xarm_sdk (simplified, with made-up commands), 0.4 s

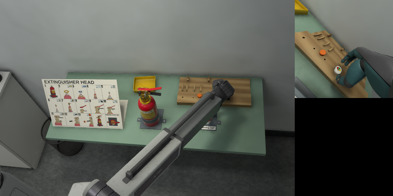R 821 -225 80, -1 0 -100, 94 34 -1, 42, tips 15 19 122, 24 76 123, 6 76 123, -9 31 78, -19 32 70. Base. Camera -134 -367 1557, 48 28 -83, 29 -94 -15
arm.set_servo_cartesian([821.2, -225.4, 79.7, -179.5, -0.4, 109.8])
arm.set_gripper_position(382)
arm.move_thumb(15.2, 19.2, 122.2)
arm.move_index(23.7, 76.2, 122.8)
arm.move_middle(6.1, 76.0, 122.8)
arm.move_ring(-8.8, 31.5, 78.1)
arm.move_little(-18.6, 31.8, 70.5)
base.move(0.0, 0.0, 0.0)

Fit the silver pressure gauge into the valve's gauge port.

arm.set_servo_cartesian([824.1, -222.6, 67.2, -179.8, 0.0, 110.8])
arm.set_gripper_position(385)
arm.move_thumb(15.3, 18.9, 122.3)
arm.move_index(23.7, 76.4, 123.2)
arm.move_middle(6.1, 76.0, 122.1)
arm.move_ring(-8.8, 31.4, 77.4)
arm.move_little(-18.3, 32.1, 71.1)
